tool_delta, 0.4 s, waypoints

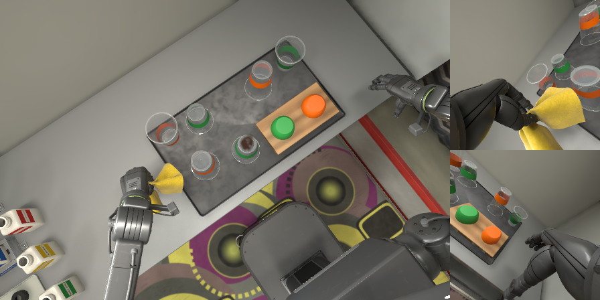R 406 816 265, 0 100 0, -57 0 82, 81, tips 13 -10 103, 18 89 104, 3 90 105, -11 90 102, -24 88 86. L -213 804 48, 0 100 0, 31 0 -95, 4, tips 14 -25 105, 19 -42 106, 3 -43 105, -10 -38 102, -24 -74 92. Base. Camera 1025, -2 99 16, 100 2 0

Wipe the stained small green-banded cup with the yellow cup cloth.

R500500500500500500500 L615485498500500507496t501473489i496515493m501507496r500500500l500499499 B500500500
